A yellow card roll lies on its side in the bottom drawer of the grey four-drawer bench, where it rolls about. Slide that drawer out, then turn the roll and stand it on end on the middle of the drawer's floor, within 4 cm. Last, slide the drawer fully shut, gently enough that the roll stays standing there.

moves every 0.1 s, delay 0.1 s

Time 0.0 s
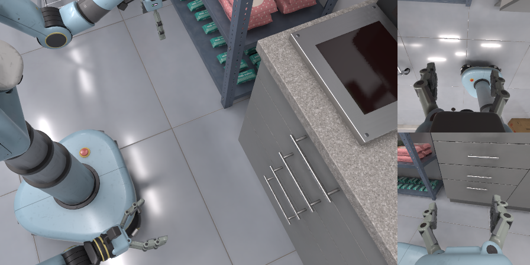C567 R470741285579532552556495417104e373669226 L464719441499600500542500409104e396688410

hold
R500501500 L500501500
R500504500e500504500 L500504500e500504500
R499508500e500507500 L499508500e500509500
R499512500e501511499 L499513500e500514500
R499516500e501514499 L500517500e501518500
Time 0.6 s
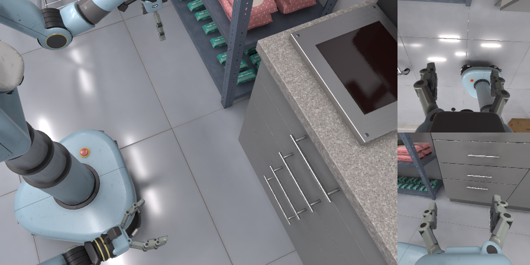C567 R470744285579532552556495417104e373672227 L464722441499600500542501409104e396692410

R500520500e502518500 L501521500e501522500
R500523500e502521501 L500526499e500524500
R500526500e502522503 L498533499499500501500e498525499
R500526500e502522503 L496535499499500502500e498525499
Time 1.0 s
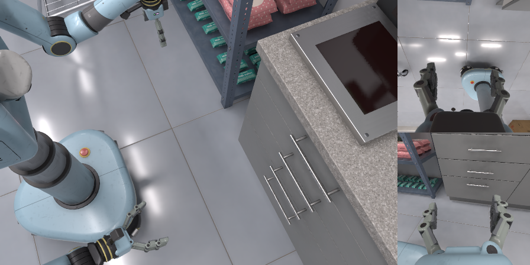C567 R470753284579532552556495417104e374681227 L464732441499600500542500409104e396701410

R500524500e502521502 L496533499499500502500e499525499
R499522500e502519500 L497530498499500502500e500525499
R499521500500500501500e502519500 L497529498499500502500e500525499
R500521500e502519500 L497529499499500502500e500524499
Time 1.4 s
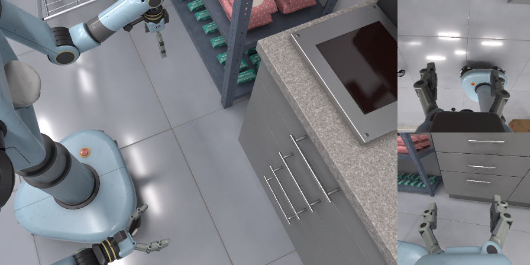C567 R470763284579532552556495417104e375690228 L462746441496600498542500409104e395712410

R500520500e502518500 L497528499499500502500e499524500
R500521500e502519501 L496530499499500502500e499524499
R500521500e502518501 L496529498499500502500e499524499
R500520500e502518500 L496529498499500502500e499524499
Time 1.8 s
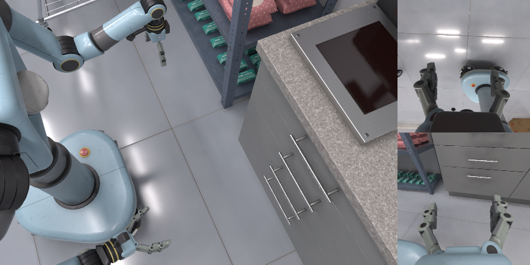C567 R470772284579533552556496417104e376698228 L461759440493600497541500409104e395722410

R499521500e502518501 L496530498499500502500e499525499
R500521500e502519501 L496531498499500502500e499525499
R500522500e503519502 L495532498499500502500e498525499
R500521500e503518501 L495531498499500502500e499524499
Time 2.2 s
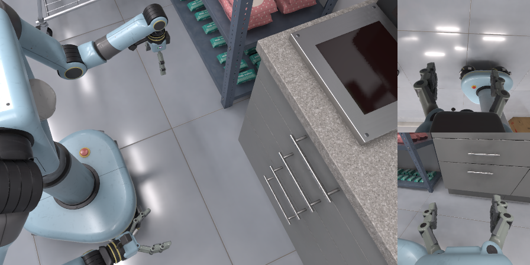C567 R470781284579533552556496417104e377705229 L459772439490599496541500409104e394733409

R499520499e502517501 L495530498499500503500e499524499
R499519499e503517500 L495529498499500503500e500524499
R500521500e503518501 L494531498499500503500e499525499
R500523500e503520502 L493533497499500503500e497526499
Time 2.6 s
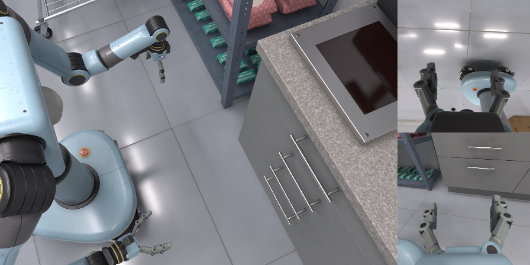C567 R470790284579533552556496417104e378713229 L457785438486599494541500409104e394743409

R500521500e503518501 L494531497499500502500e498525499
R500520500e503517501 L494531497499500502500e498524499
R500520500e503518502 L494531497499500503500e498524499
R500521500e503518502 L493532497499500503500e498524499
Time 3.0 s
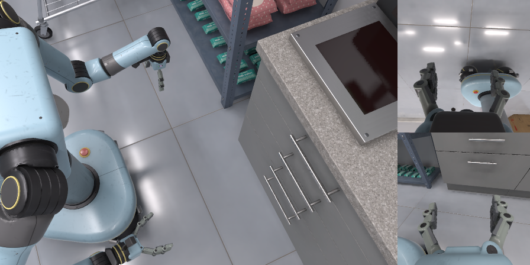C567 R470799284579533552556496417104e379721230 L454799437482598492541501409104e393753408

R500520500e503517501 L493530497499500503500e498524500
R500520500e503517501 L492531497499500503500e498524500
R500520500e503517501 L493531497498500503500e498524500
R500520500e503518502 L492532497498500503500e498524500
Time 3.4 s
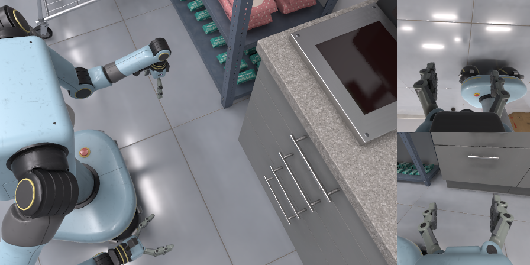C567 R470808284579533552556496417104e381728230 L451812436478597491541501409104e392763408

R500519501e504517502 L492530497499500503500e498524499
R501520500e504518502 L491531496499500503500e497524498
R501519500e504517501 L492529496499500503500e497524499
R500515500e504514499 L493524497499500503500e498524499
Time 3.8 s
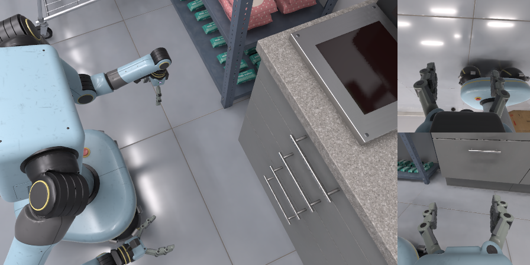C567 R470816284579533552556496417104e383735231 L448825434473596489541501409104e391773408

R500511501500500499500e503511498 L495517498499500502500e499520500
R501507500e502508500 L497511498e499513500
L498506499
hold
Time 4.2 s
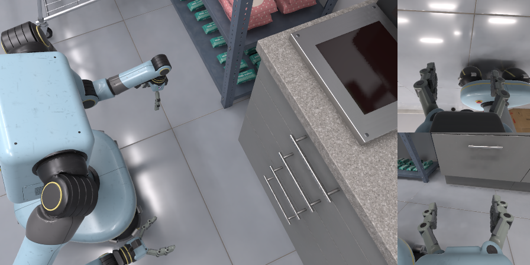C567 R470820285579532552556495417104e384739230 L446832433471595488541501409104e390779407

hold
hold
hold
R504500502502501500500
R509499504504503501495
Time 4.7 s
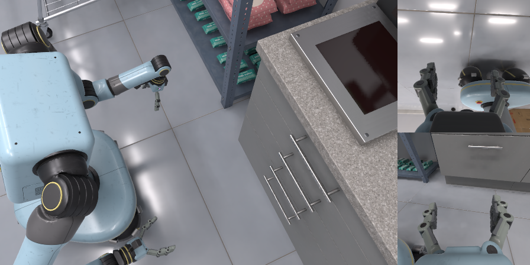C567 R470820284579532552556495417104e384739231 L446832433471595488541501409104e390779407

R517497506508506502500 L500500500
R524495508511508503490
R530494511514509504500
R532493512515510504495
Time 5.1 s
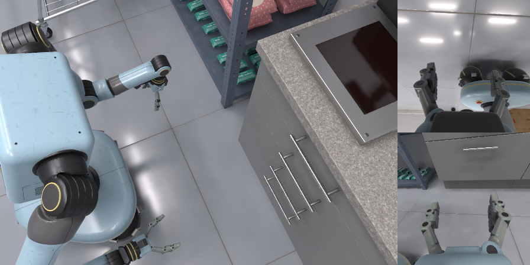C567 R479819288583528548548508413093e386745234 L446832433471595488541501409104e390779407

R533493512515511504500
R533494511515511504495
R533494511516511504500
R533494511516511504496
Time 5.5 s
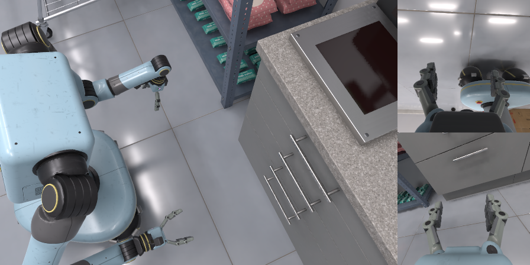C567 R493816293588523540533531411084e389754241 L446832433471595488541501409104e390779407

R533493512515511504500
R533493512515511504495
R532494512516511504500
R532495511516510504495
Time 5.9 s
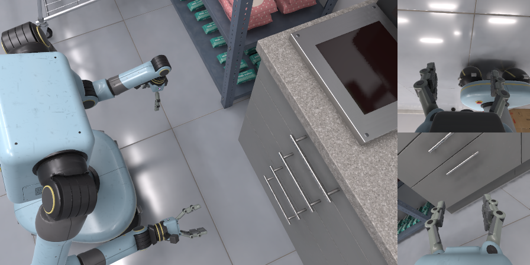C567 R507814298593520531516553416075e394763250 L446832433471595488541501409104e390779407

R533494511515510505500
R533494511515511505495
R532494511515511504500
R532496511516511504495
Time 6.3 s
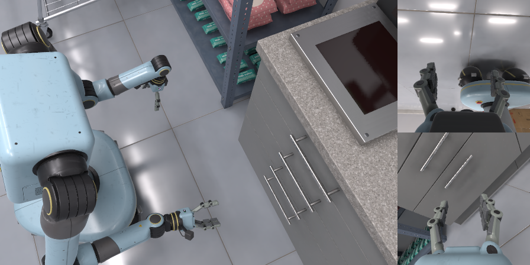C567 R521811303596521521500571429065e402771259 L446832433471595488541501409104e390779407

R532495511516511505500
R533494512516511505496
R532495512516511505500
R532495511515511504495
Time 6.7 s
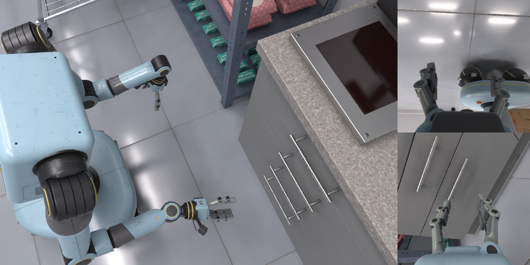C567 R535809308597523510486585449056e412777271 L446832433471595488541501409104e390779407

R532495511515511504500
R532495511516511504496
R530495511515510504500
R527495510513509504500
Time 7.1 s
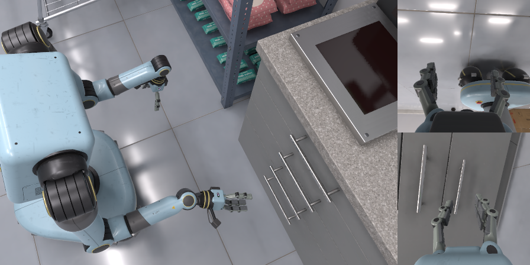C567 R549807313596527501474592472047e424780281 L446832433471595488541501409104e390779407

R519496508509506503500
R511497505506504502500
R505499501
R502499500
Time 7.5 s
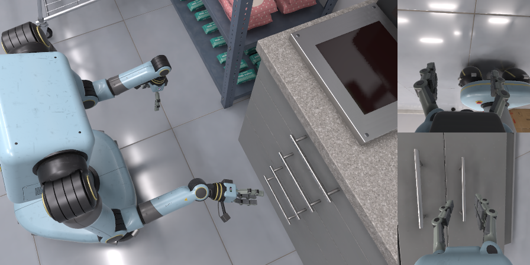C567 R556806316595531496469594486047e430780286 L446832433471595488541501409104e390779407

hold
hold
hold
R504501499500500500497
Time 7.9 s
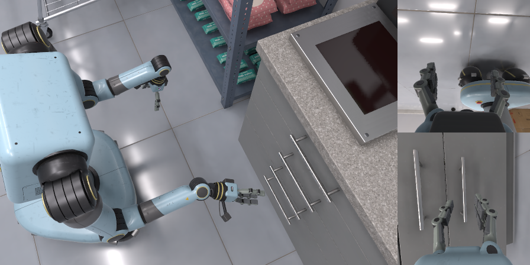C567 R557806316595531496469594486047e430780286 L446832433471595488541501409104e390779407

R509503499500500500494
R519505498
R526507498500500500496
R530509497
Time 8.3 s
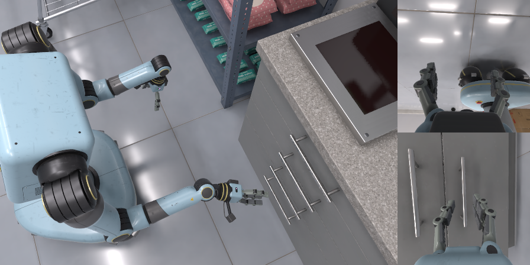C567 R564808316595531496469594486036e437780287 L446832433471595488541501409104e390779407

R529509497500500500497
R526508498
R520506499
R514504499
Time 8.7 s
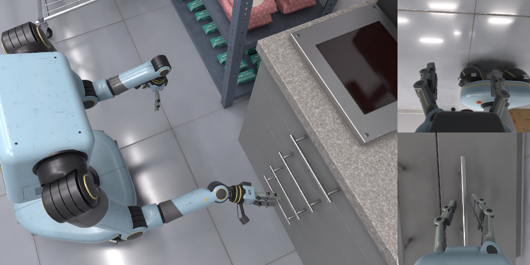C567 R575811315595531496469594486033e448778288 L446832433471595488541501409104e390779407

R510503499
R506502500
R502500500
hold
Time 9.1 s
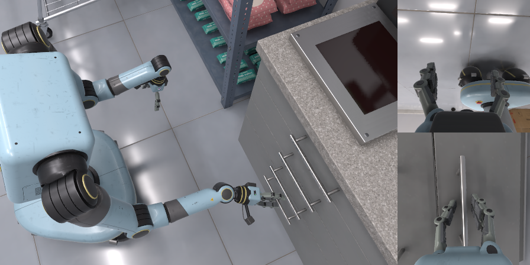C567 R578812315595531496469594486033e451777289 L446832433471595488541501409104e390779407

R499499500500500500467
hold
hold
hold
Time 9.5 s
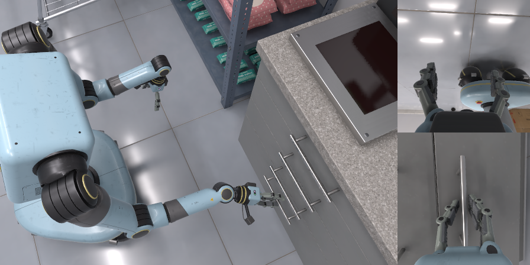C567 R578813315595531496469594486009e451777289 L446832433471595488541501409104e390779407

hold
hold
R500498500
R497498499
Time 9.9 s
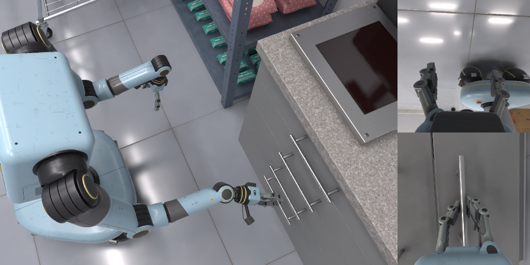C567 R578813315595532496468594487007e451777289 L446832433471595488541501409104e390779407

R492498497
R483498493
R474498489
R461498484
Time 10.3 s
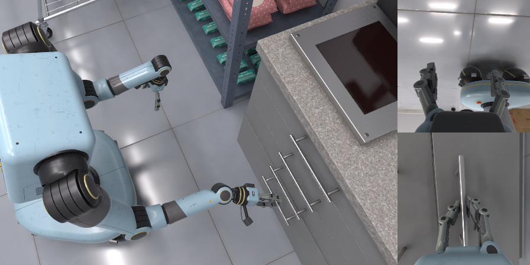C567 R573813313595532497468594487007e447778286 L446832433471595487541501409104e390779407

R455498481
R453499480
R453499479
R451499478
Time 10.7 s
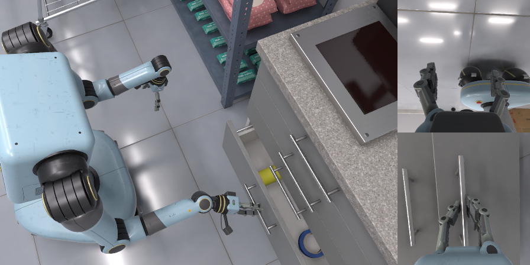C567 R553813304595532496468594488007e428779275 L446832433471595487541501409104e390779407

R451499478
R451499479
R451499479
R451499479
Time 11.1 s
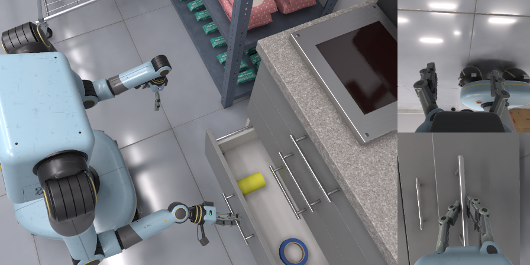C567 R533813294595532496468594488007e410774262 L446832433471595487541501409104e390779408

R450499479
R450499479
R450499479
R450499479
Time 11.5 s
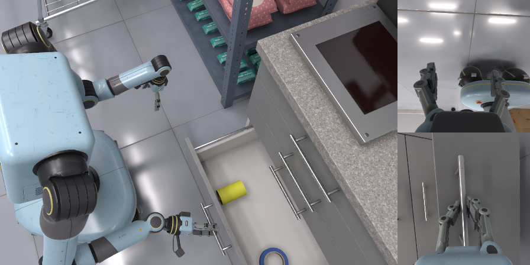C567 R512813285595532496468594488007e393764252 L446832433471595487541501409104e390779407

R451499479
R453499480
R457499482
R464499485
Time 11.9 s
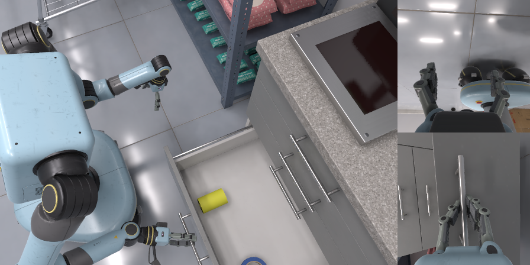C567 R492813276595532496468594488007e381751244 L446832433471595487541501409104e390779407

R471499488
R481499492
R488499495
R494499498
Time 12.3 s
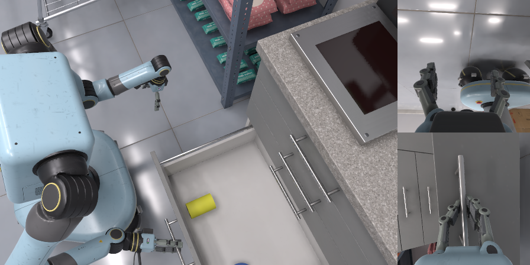C567 R484813272595532497468594488007e376745242 L446832433471595488541501409104e390779407

hold
hold
hold
R499499500498500499527
hold
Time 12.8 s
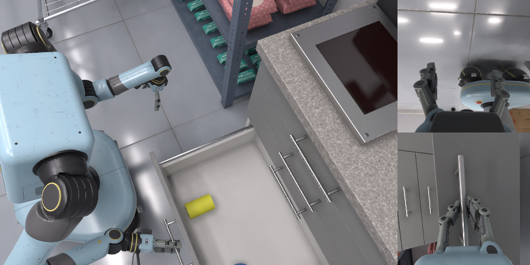C567 R483812272595532497468594488008e376745242 L446832433471595488541501409104e390779407

hold
hold
hold
hold
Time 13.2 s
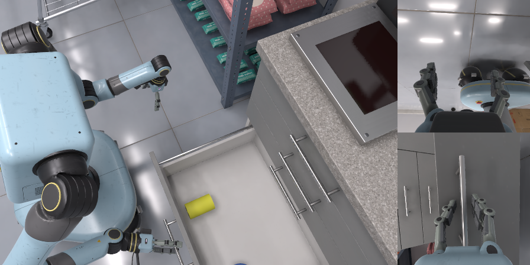C567 R483812272595531496469594486034e376745243 L446832433471595488541501409104e390779407

R496499500
R491497500
R481492500
R470485501500501499500
R472475498499505497500
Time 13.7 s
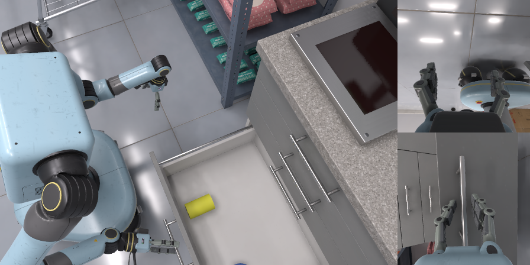C567 R477810272595531496469594486034e369739244 L446832433471595488541501409104e390779407

R489462493498512494500
R507455491497516493500
R518454492497517492500
R527457494498518492500
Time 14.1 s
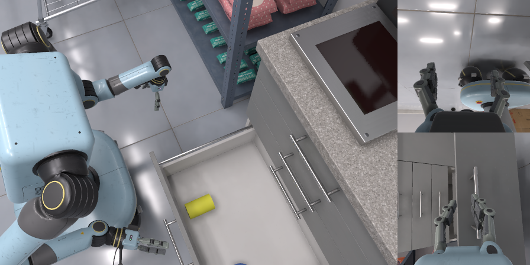C567 R474794270595524479473596488034e363737251 L446832433471595488541501409104e390779407

R533461496499519492500
R539466500501519495506
R544473503503519497500
R546483507505518501513
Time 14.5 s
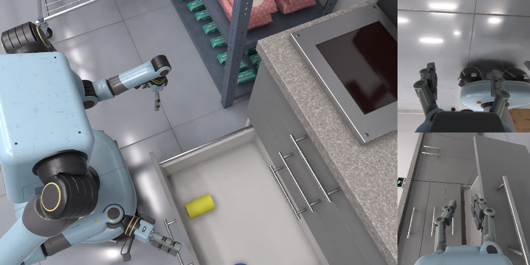C567 R489779269587516454480598494040e372756263 L446832433471595488541501409104e390779407

R546494510507516505500
R544505513509514508514
R541513516509513509500
R536519518510512511514
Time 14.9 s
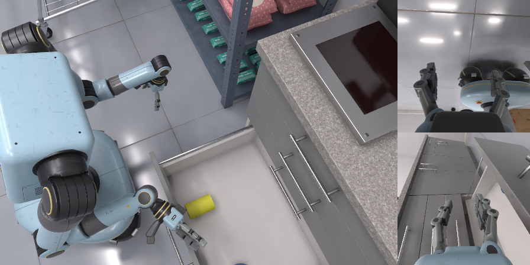C567 R508778273573527437473596509060e398775279 L446832433471595488541501409104e390779407

R533523520511512512500
R529526522511511512513
R526528525510510512500
R522529528510510513513
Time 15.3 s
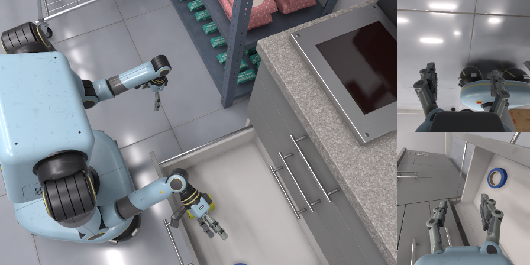C567 R521789282555548431460587529079e422780292 L446832433471595488541501409104e390779407

R520530530511510513500
R516531532511509513508
R513532533511509513500
R510534533511510513500
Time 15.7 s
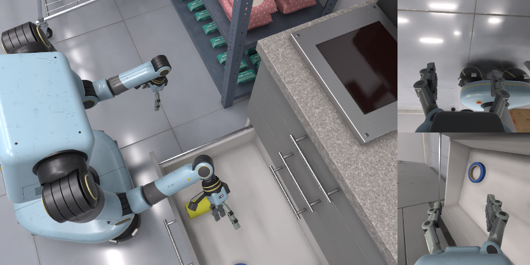C567 R529802295534566433450573546092e441778303 L446832433471595488541501409104e390779407

R508535533510510514500
R503536533510509514500
R498536532510509514500
R494537530510509514500
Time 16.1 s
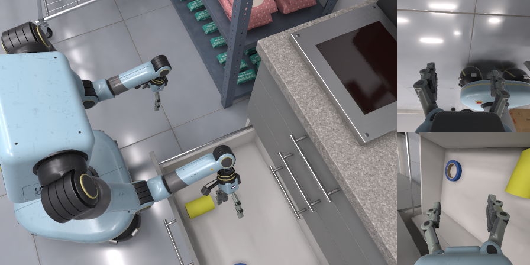C567 R531817309510579439446556563092e456773311 L446832433471595488541501409104e390779407

R490535527509510514500
R487531522508509514500
R484526517508509513500
R485519512507507510500
